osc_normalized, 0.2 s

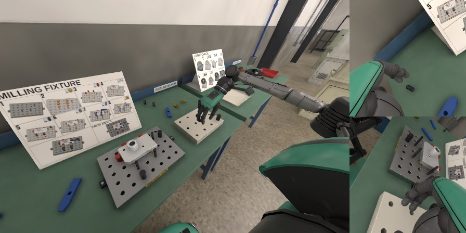R 419 -374 113, 0 1 -100, -8 100 1, 41, tips 15 19 124, 24 75 125, 6 75 125, -10 40 66, -22 39 60. L 384 425 172, 1 -1 -100, -99 -17 0, 95, tips 15 8 124, 23 -102 125, 6 -102 126, -10 -40 66, -22 -40 59. Base. Head -26 35. Camera 120 -39 476, 67 -36 -65, -44 -90 4

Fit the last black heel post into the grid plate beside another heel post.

[0.078, -0.275, 0.015, 0.000, 0.004, -0.038, 0.15, 0.000, 0.000, 0.000, 0.000, 0.000, 0.000, 0.000, 0.000, 0.000, 0.000, 0.000, 0.000, 0.000, 0.000, 0.000, 0.000, 0.000, 0.000, 0.000, 0.000, 0.000, -0.97, 0.000, 0.000, 0.000, 0.000, 0.000, 0.000, 0.000, 0.000, 0.000, 0.000, 0.000, 0.000, 0.000, 0.000, 0.000, 0.000, 0.000, 0.000, 0.000, 0.000]
